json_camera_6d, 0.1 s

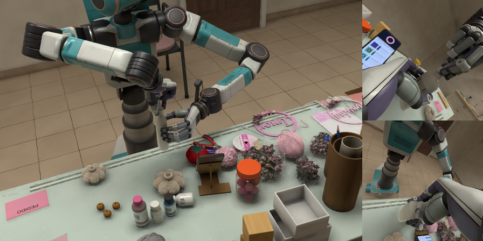R -67 -38 1162, 5 80 59, 33 -58 75, 17, tips 15 29 122, 24 59 122, 7 62 123, -8 29 64, -17 31 57. L -58 17 1199, -97 20 -16, -25 -56 79, 46, tips 14 -15 122, 21 -76 123, 4 -77 123, -13 -77 119, -28 -73 107. Camera 876, -8 -81 -59
{"right": {"position": [-0.067, -0.038, 1.162], "rotation": [-0.943, -0.156, 0.296, 0.330, -0.576, 0.748], "gripper": 0.017, "thumb": [0.015, 0.029, 0.122], "index": [0.024, 0.059, 0.122], "middle": [0.007, 0.062, 0.123], "ring": [-0.008, 0.029, 0.064], "little": [-0.017, 0.031, 0.057]}, "left": {"position": [-0.058, 0.017, 1.199], "rotation": [-0.074, -0.805, -0.589, -0.246, -0.558, 0.793], "gripper": 0.046, "thumb": [0.014, -0.015, 0.122], "index": [0.021, -0.076, 0.123], "middle": [0.004, -0.077, 0.123], "ring": [-0.013, -0.077, 0.119], "little": [-0.028, -0.073, 0.107]}}

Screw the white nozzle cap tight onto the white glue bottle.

{"right": {"position": [-0.067, -0.037, 1.162], "rotation": [-0.739, -0.368, 0.565, 0.672, -0.471, 0.572], "gripper": 0.002, "thumb": [0.016, 0.047, 0.116], "index": [0.023, 0.053, 0.121], "middle": [0.006, 0.049, 0.117], "ring": [-0.008, 0.029, 0.063], "little": [-0.016, 0.031, 0.057]}, "left": {"position": [-0.058, 0.016, 1.199], "rotation": [-0.074, -0.806, -0.587, -0.246, -0.556, 0.794], "gripper": 0.031, "thumb": [0.016, -0.047, 0.112], "index": [0.021, -0.056, 0.119], "middle": [0.004, -0.064, 0.120], "ring": [-0.013, -0.073, 0.119], "little": [-0.028, -0.070, 0.107]}}
